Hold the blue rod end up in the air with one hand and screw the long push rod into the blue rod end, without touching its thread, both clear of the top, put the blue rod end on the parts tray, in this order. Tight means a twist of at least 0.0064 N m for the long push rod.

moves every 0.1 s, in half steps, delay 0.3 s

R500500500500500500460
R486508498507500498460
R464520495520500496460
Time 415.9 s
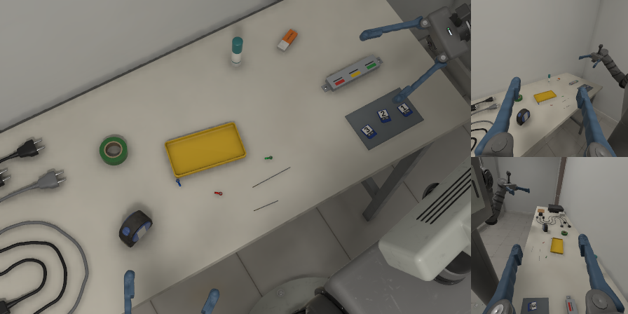C567 R580779414412521458454471584124e677821393 L485769307517507598598512482124e516836237

R431538490538498491500
R401556484554496484460
R381568482567492479460e464460576
R372572482571490478460e445456588
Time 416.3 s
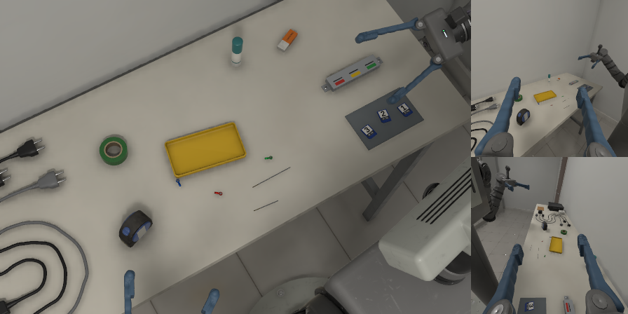C567 R578780414412523459453469583121e677820394 L485769307517507598598512482124e516836237

R369574482572486476460e422452596
R370574480571482475460e401450599
R370574480569478474500e376448596
R370572480566476471500e355446587
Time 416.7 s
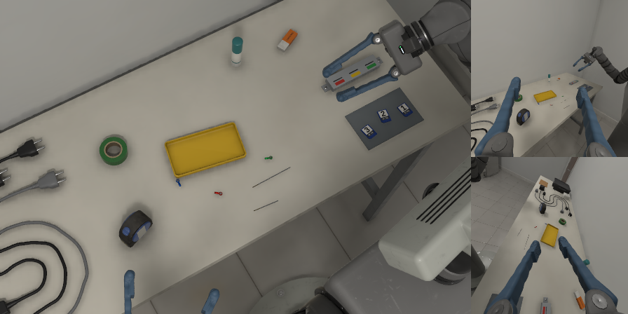C567 R559790411417545466445448566041e671815405 L485769307517507598598512482124e516836237

R369572482566472468500e337442577
R370572483563470465500e324434562
R370572480560466463500
R370572480557464463500e314400537
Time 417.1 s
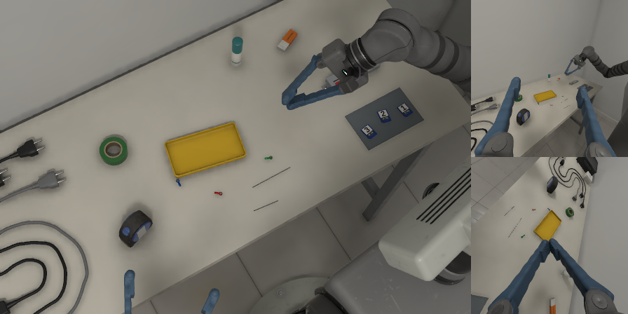C567 R537803408429568479430437535000e652806421 L485769307517507598598512482124e516836237

R373572480554462460500e314374524
R380576484550462459500e316366504
R400574488542466462500e340392483
R427572494532474470500e377424473
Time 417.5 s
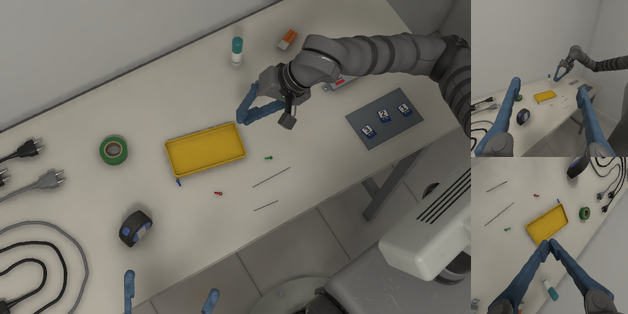C567 R512817404450587496413450494000e622794430 L485769307517507598598512482124e516836237

R457560497520482480500e424458477
R480550498
R493536499
R499528499
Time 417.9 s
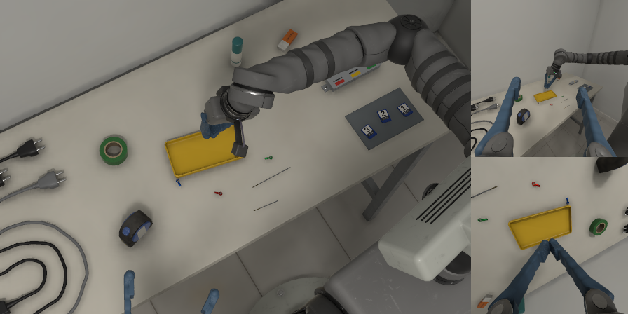C567 R497830402469595510409474468000e595775429 L485769307517507598598512482124e516836237

R500518500
hold
hold
hold
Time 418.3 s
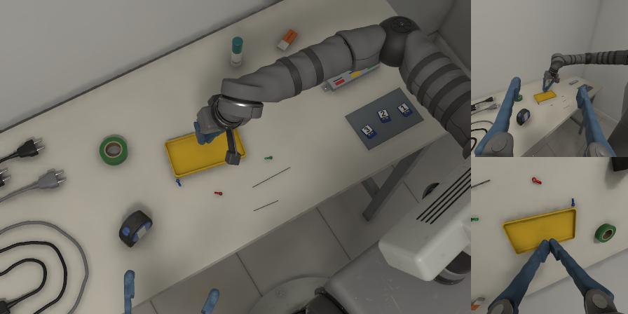C567 R495836401471595511409477465000e590774427 L485769307517507598598512482124e516836237

hold
R499506499
R497514500
R496526499
R495534503
R493534507
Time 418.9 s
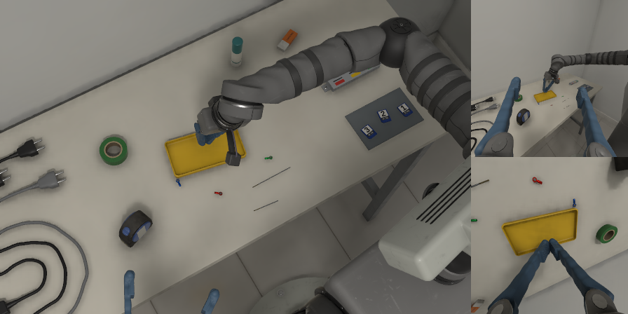C567 R495837401471595511409477465000e590775427 L485769307517507598598512482124e516836237

R491530516
R487518526
R488508535
R487502539
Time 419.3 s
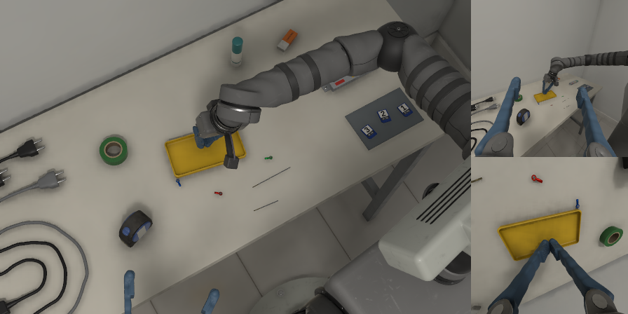C567 R494842402471595511409477465000e590778426 L485769307517507598598512482124e516836237

R487500539
R488500535
R490500526
hold
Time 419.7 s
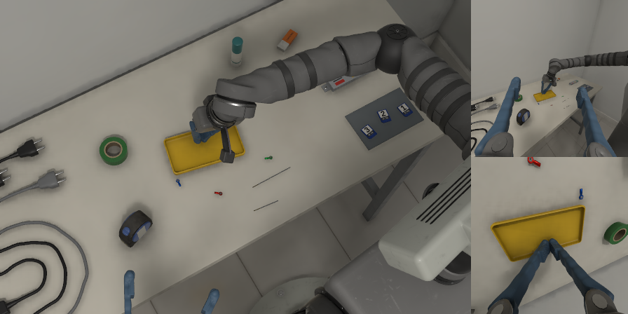C567 R492844407471595511409477465000e590779426 L485769307517507598598512482124e516836237

hold
hold
hold
L499500501
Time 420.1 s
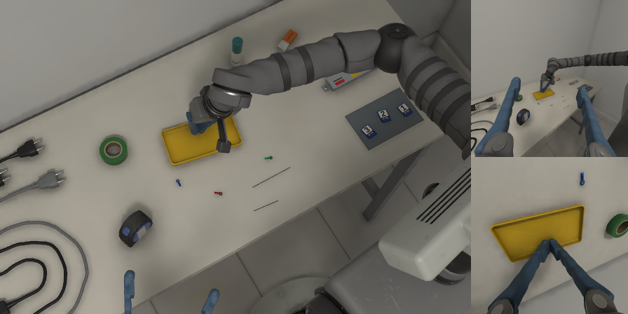C567 R490844412471595511409477465000e590778426 L485769307517507598598512482124e516836237

L495500506499500499500
L487502518497498497500
L475506534494496495500e478490491
L463508550491496492500e468486488
R499500501 L455514565488494489500e458478484
L451518579485492487500e450474484
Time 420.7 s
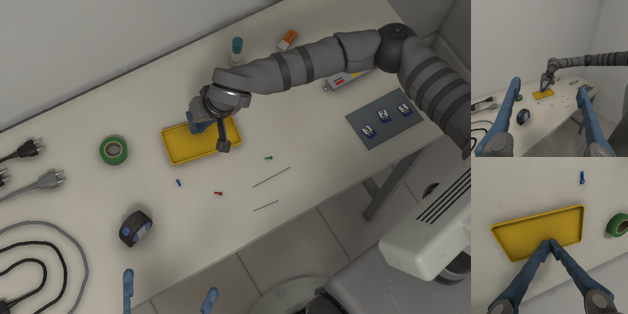C567 R490844412471595511409477465000e590778426 L484769308517508598598511482124e515836237

L450526592482490487500e442470483
R500500500 L452534605481488488500e437464481
L455544613480488490500e434460481
L463552617480486490500e434454481
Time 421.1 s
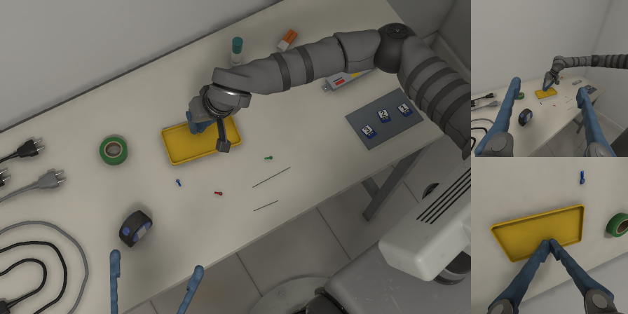C567 R490844412471595512409477465000e589778426 L478771318515513598599504484124e508833235

L474562616480486493500e432450482
L483572611481486494500e435448482
L496580604481488497500e438444482
L508586593483490498500e441444485
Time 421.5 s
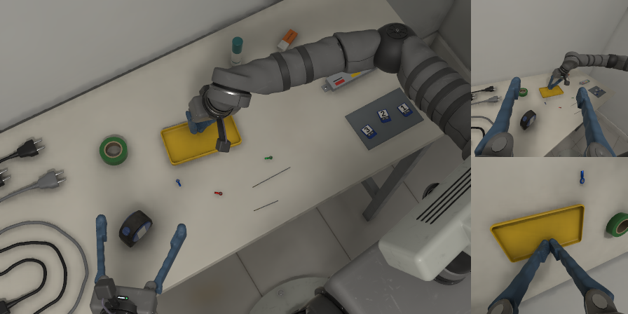C567 R490844412471595512409477465000e589778426 L471776334512522597599497489124e496826232

L518590578484494499500e445442486
L526590564486496501500e450444487
L531588549489498501500e455446487
L535582536490500502500e461450489
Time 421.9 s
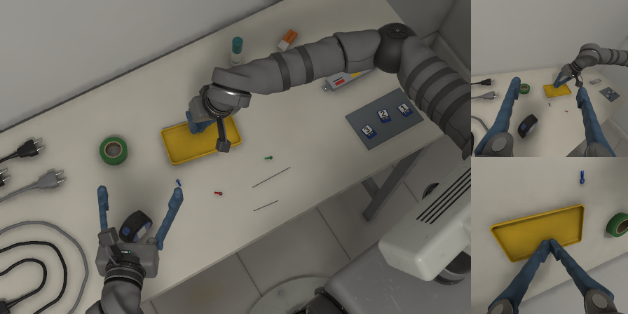C567 R490844412471595512409477465000e589778426 L468790355506534594600492497124e485817229

L534574525492502500500e468456490
L532564515e474462493
L526550507494502500500e478468494
L519536503e484476497
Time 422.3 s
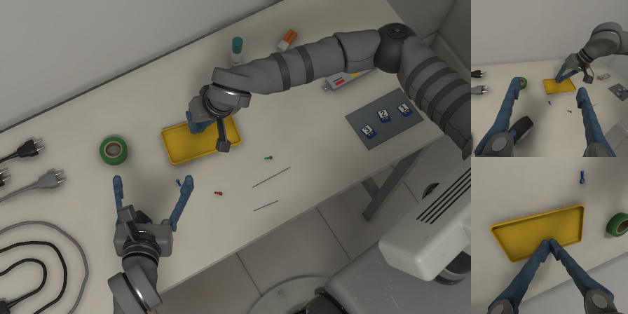C567 R490844412471595512409477465000e589778426 L473805364504540591600492499124e477808227

L511520502497502500500e490486499
Le494494500
hold
hold
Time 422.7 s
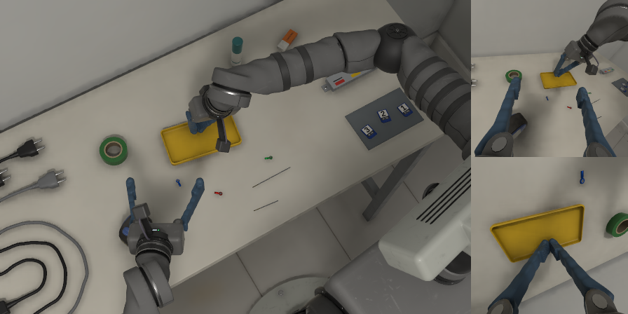C567 R490844412471595511409477465000e589778426 L477814366505543590600492498124e474802226

R505480497501500499514 L508512500500500500460
R507458490 L520528499500500500460
R498444460497496492500e476468494 L535552499500500500460
R483448426491492486500 L544566502
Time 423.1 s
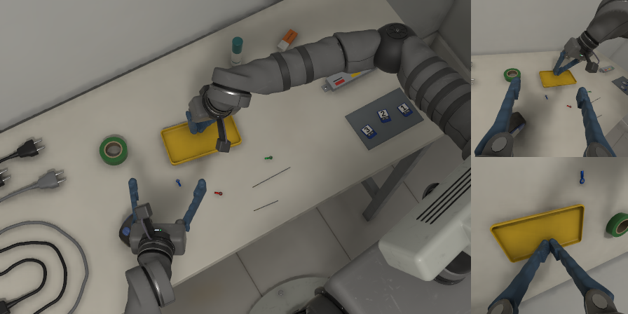C567 R490844412471595511409477465000e589778426 L478815367506544590600492497124e473802226

R467462396486488480500 L544570505
R460476383485486478500 L540566506500500500460
R458490388486488480500 L529556510500502500460
R462502402488488481500 L519546512500502500460
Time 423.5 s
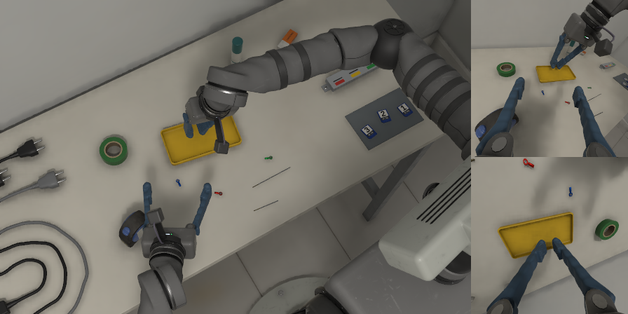C567 R489836404476597508409480463014e586774426 L484824367506544590600492497095e478807226

R470514425491492486500 L511534512500502500460
R480522450492494491500 L505526512499500499460
R489528474 L503520511500500500461
R495526490 L502516510
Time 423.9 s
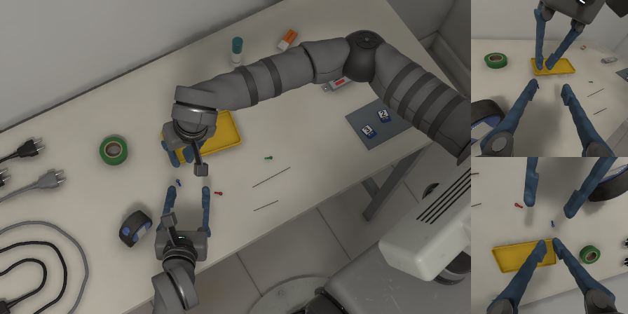C567 R483834386487599499410488458014e571769416 L488833369506543590600492497042e484814227

R497522497 L502512507
R499518501 L500508506
L499506504
R500506500
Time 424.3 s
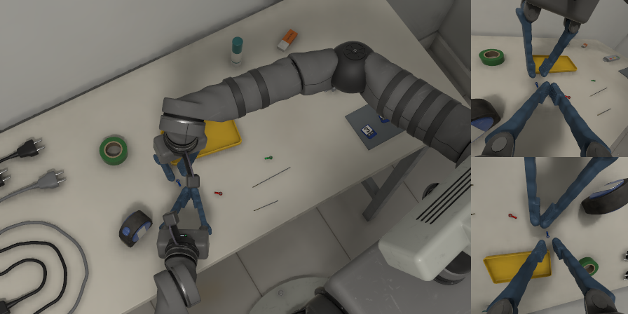C567 R481838381490599497411490456014e566771410 L489836370506544590600492497000e486817229

R500502500
hold
hold
R499504504 L496502507
R497510506e498512496 L492504515
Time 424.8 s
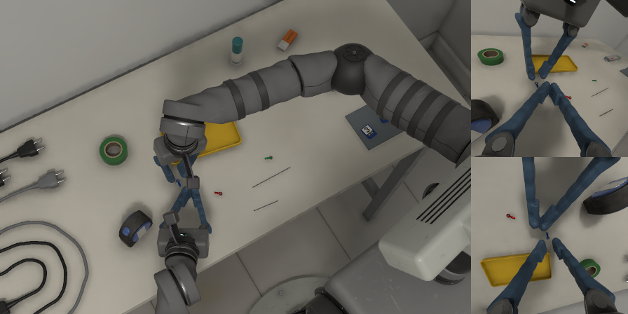C567 R480840381490599496411490457014e566772410 L489837371506543590600492497000e486818229

R495518509500498500500 L484508526497500500500
R495520506 L481510534
R495520506 L478512537
R497518503 L482516532500498500500
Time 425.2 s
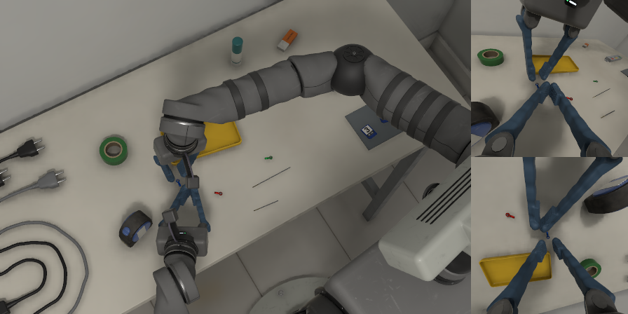C567 R480841382490599497411490457014e566773410 L488838373506544590600492497000e486818230

R499516501 L487518521
R500512500 L495518512
R500510500 L497516503
R500508500 L500512500
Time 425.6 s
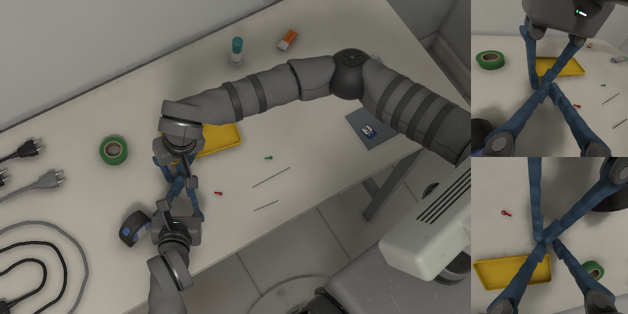C567 R479845383490599496411490456014e566775409 L485840378506544589600492497000e484821236

L500508500
hold
hold
hold
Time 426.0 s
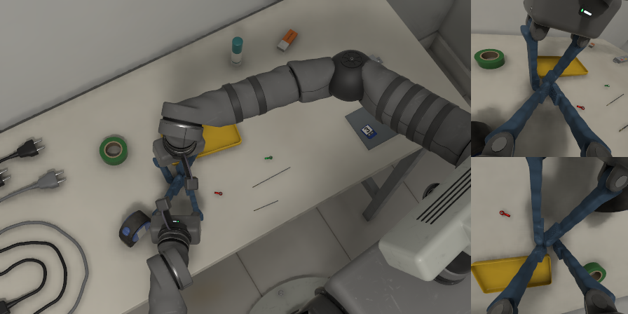C567 R479846383490599496411490456014e566776409 L484842379505544590600493498000e484822238

R503504497 L501508496
R503502494 L503506494
R505502491 L502506491
R505502488 L504506490
R504502490
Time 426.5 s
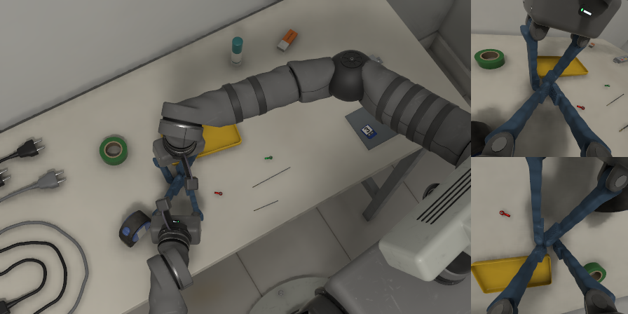C567 R479846383490599497411490456014e566776409 L484842379505544590600493498000e485822238

L501506496499500499500
hold
L500504500
hold
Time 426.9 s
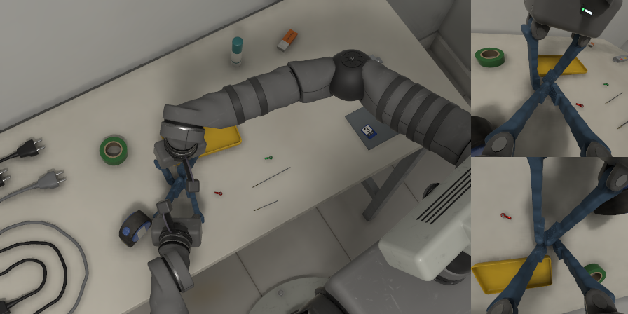C567 R480846382490599497411490456014e566776409 L485842378505544590600493498000e485822236

hold
hold
hold
R501498496
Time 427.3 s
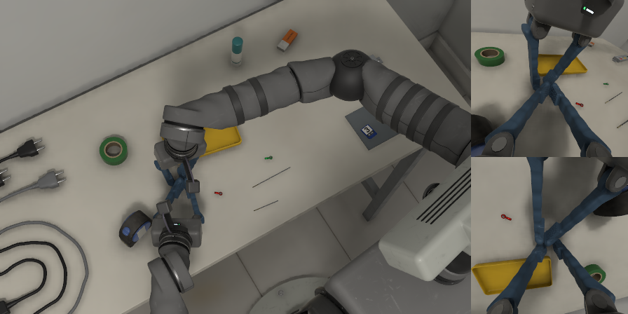C567 R480846381490599497411490456014e566776409 L485842378506544590600492498000e485822236

R503496494
hold
hold
hold
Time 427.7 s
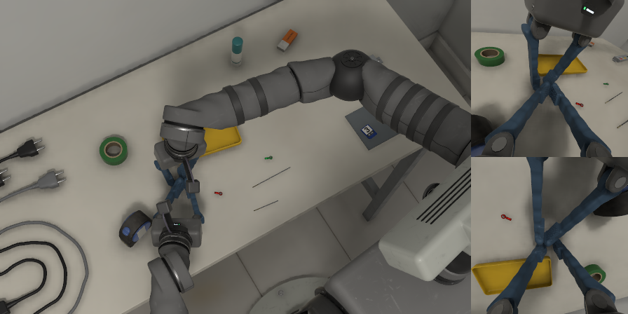C567 R480846381490599496411490456014e566776409 L485842378506544590600492498000e485822236

R500500500500500500486
hold
hold
hold
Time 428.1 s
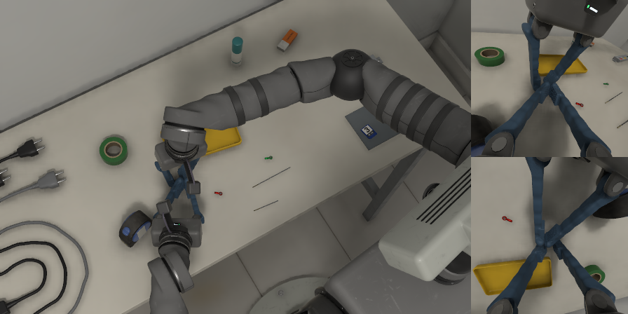C567 R481846380490599496411490456014e566776409 L485842378506544590600492498000e485822236

hold
hold
hold
hold
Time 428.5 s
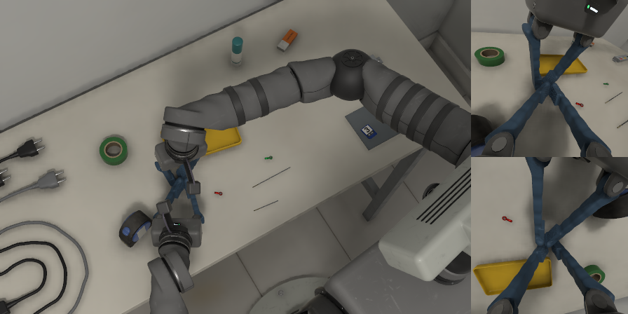C567 R481846380490599497411490456007e566776409 L485842378506544590600492498000e485822236

L501496496
L499488489
L499476477
R500496500 L498470463500500500513
R504476501 L498464455e482454454
R513454504 L506464454496504502500e474446458
R546442509497498503500 L532464473482516508500e441444500
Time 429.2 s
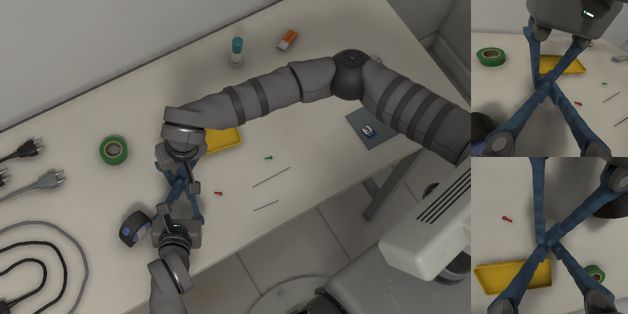C567 R481846380490599496411490456007e566776409 L485841376506544589600492498000e485821235

R584446517493498507500 L560470492465530515500e414454554
R612460522492496512500 L579480511456540519500e405474606
R624474523491496510500 L582488520453544520500e410486639
R630484523491496510500 L583492524453548517500
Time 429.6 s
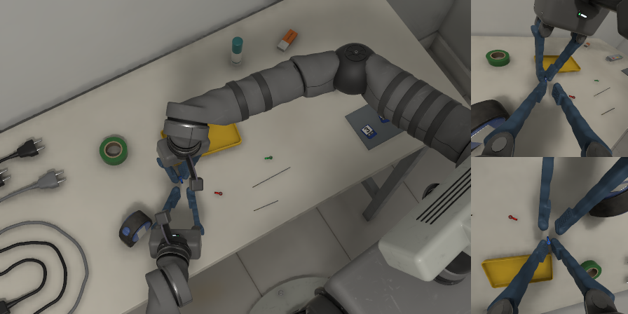C567 R482841381490599497411489456007e568773412 L485836369506545589600493497013e480812229

R634486524491496510500e644524564 L587492529451552515500
R639488525491496510500e655526555 L591492530453554514500
R639488525491496510500 L591492530452556511500
R639490525491496510500 L589492529454558510500
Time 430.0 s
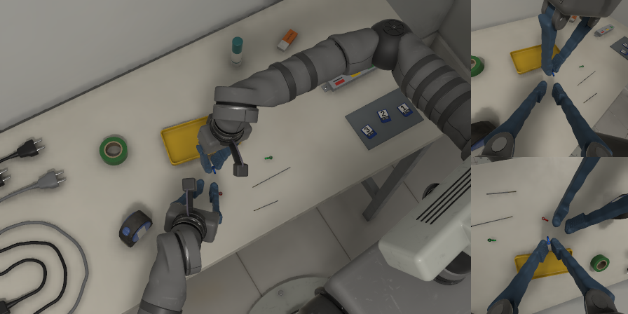C567 R502834385482598492413481454007e589774427 L499832372520569570596500473013e465809248

R639488525491496510500 L588494531455560505500
R634494524492496512500 L588500531458560502500
R627500520492496512500 L586506526457558500500
R600516514493496507500 L572516522466546499500
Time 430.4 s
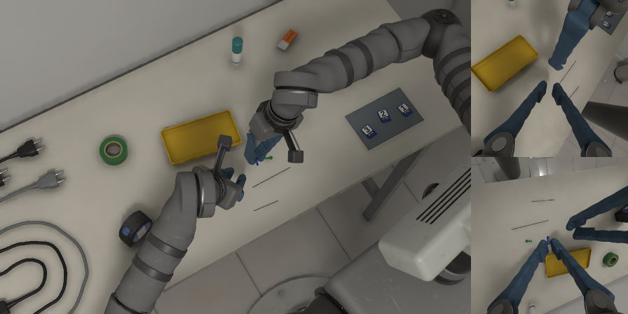C567 R525832389475596487416472454007e615778435 L515831377532586541583495445013e457805281

R567530509495496506500 L552528514476532497500
R531536501 L530534505487518496500e526508540
R511536499 L516534501
R500528500 L508526500
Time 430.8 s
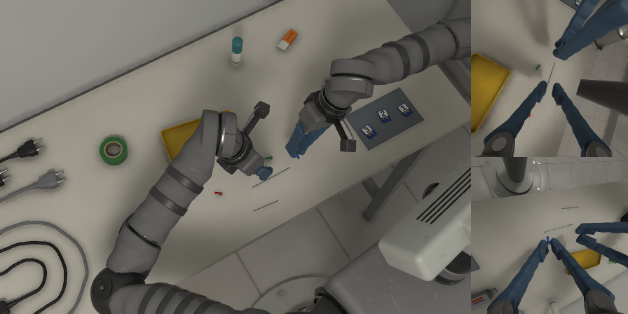C567 R547831393469593483419464453007e644778436 L529832382539592507561480423013e460797310

R497522500 L503520500
R496514499 L501512501
R499508499 L501506501
hold
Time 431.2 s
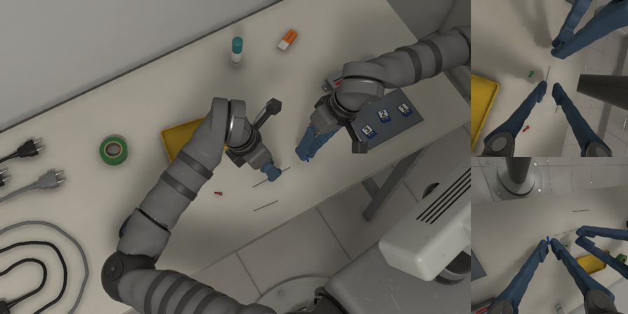C567 R551837393468593481420463453007e650781434 L533837382541591498554474420013e464798315

hold
hold
R493502496 L499496501
R484504491 L496492502
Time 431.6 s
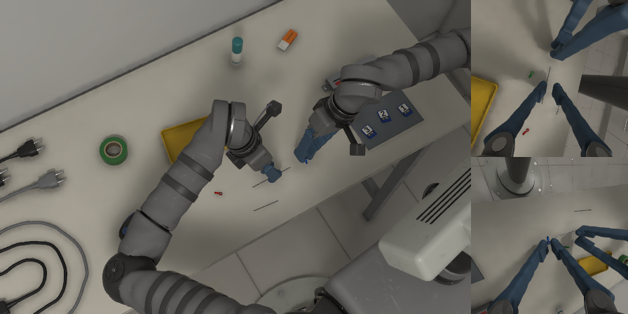C567 R550839393468593481420463453007e650782434 L533839382541591498554474420013e464799315

R472510483 L495490503501500501500
R465512479500502500500e457524500 L493492502
R463516478 L496498502501502501500
R465520479 L497506500
R475520486 L500510500
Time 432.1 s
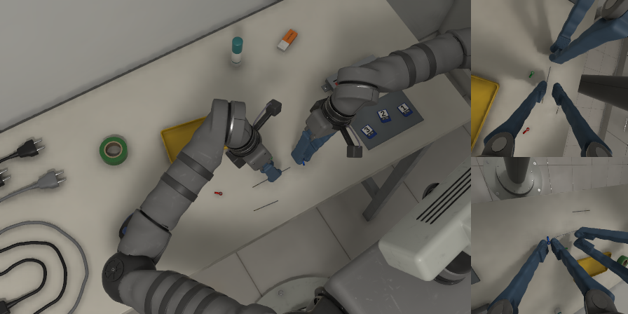C567 R548840392468593481420463453007e647783434 L533838383540591498554474420013e464799315

R485520492 L500510500
R494518497 L500508500
R499514499 L500506500
hold
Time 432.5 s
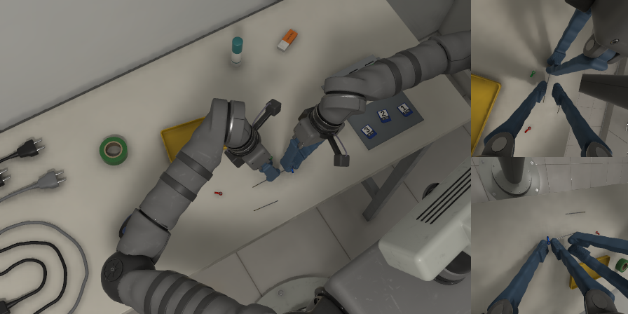C567 R543842388468593481420463453007e640787434 L532838383540592499554475420013e463798315

R500504500
hold
hold
R503504500
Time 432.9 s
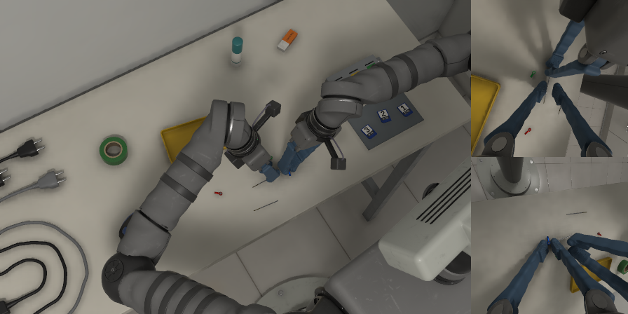C567 R542845388468593481420463453007e639788433 L532839383540592499554475419013e464799315

R503506500
hold
R501508501
hold
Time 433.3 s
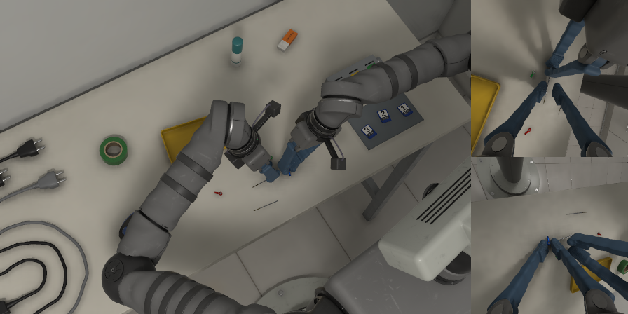C567 R542845388468593482420463453007e639788433 L532839383540592499554475420013e464799315

hold
hold
hold
hold
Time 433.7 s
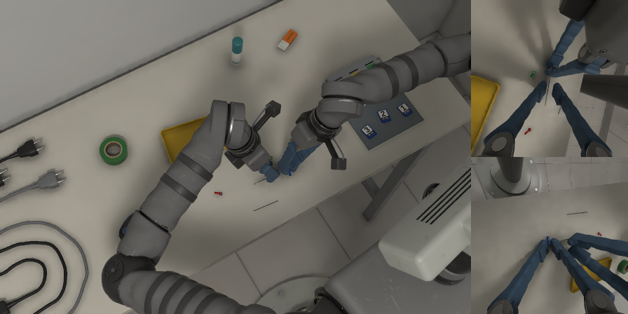C567 R542845388467593482420463453007e640788433 L532839383540592499554475420013e464799315

hold
hold
L500510500501502496500
L501518499505502491500
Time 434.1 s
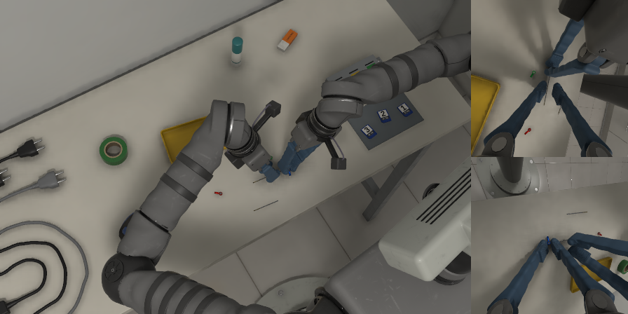C567 R542845388467593482420463453007e640788433 L532839383540592499554475420013e464799315

L500526497507504490500
L500524497508504488500
L501518499
hold
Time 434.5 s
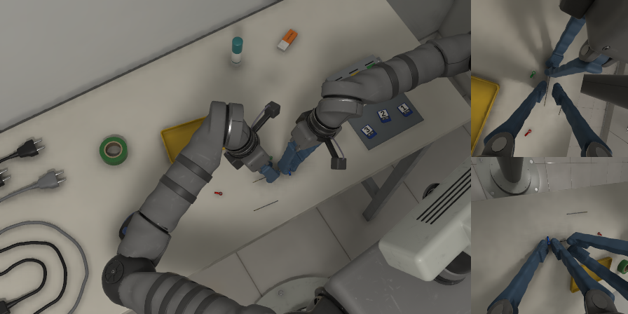C567 R542845388467593482420462453007e640788433 L532841383542591499553475419013e464800314

hold
L500500500500500500487
hold
hold
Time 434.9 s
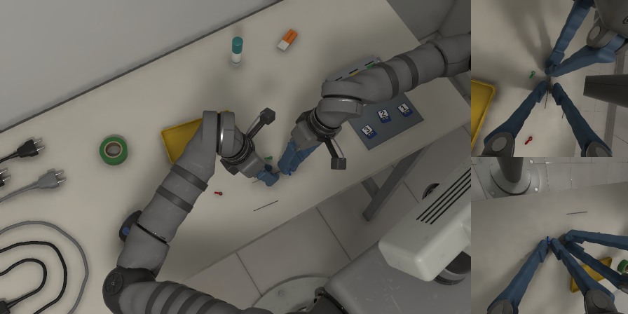C567 R542845388467593482420463453007e640788433 L533844382546589501550475417013e464803310

hold
hold
hold
hold
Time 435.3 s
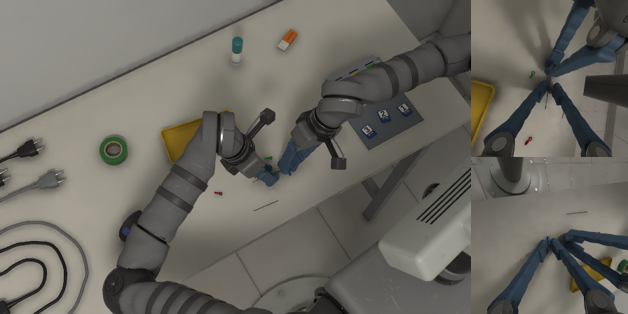C567 R542845388467593482420463453007e640788433 L533844382546589501550475417013e464803310

hold
R503500500
R509492502
R522484512
R537476522 L499496499
R540476525 L491478495
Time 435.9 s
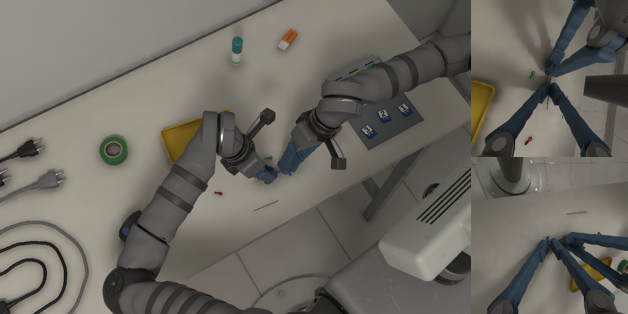C567 R542845388467593482420463453007e640788433 L533844382546589501550475417000e464803310

R535474521 L482458490497496497500
R529466518500496500500 L482454490485470492500e492498485
R527456518500494503500 L490462491469442486500e503520479
R515446516503486505500 L500474492455420481500e517540475
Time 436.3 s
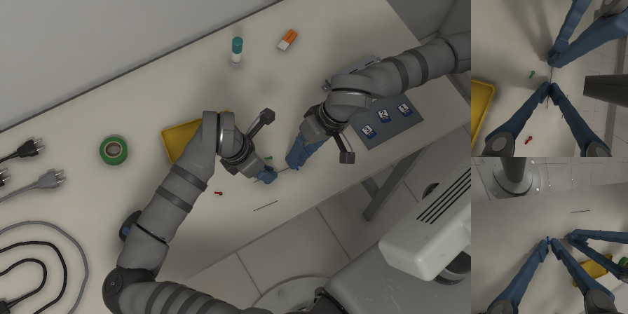C567 R546843390467593482420463454007e646785433 L533844382546589501550475417000e463803309

R499440510505480510500 L505478491448412477500
R480436504506476511500 L509480492445410478500
R472438499506474511500 L511482494443412476500
R466440496505474512500 L514482494441414476500
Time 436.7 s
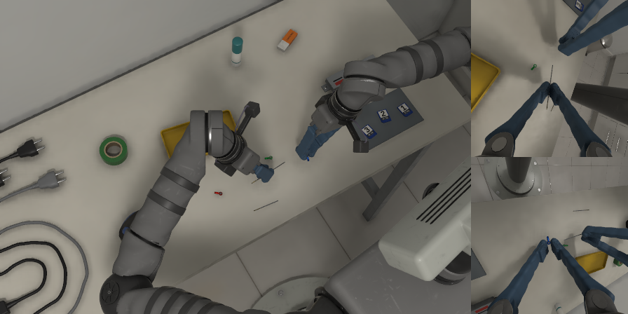C567 R551837394467592481421462452007e652780434 L530837381550586502564464432000e463804306

R461442495506472514500 L514484494438416474500
R459444495506474514500 L515486492435418474500e541552481
R460444494508474512500 L518486492432418474500e546554482
R457444494508474512500 L518488492431422473500e552554484
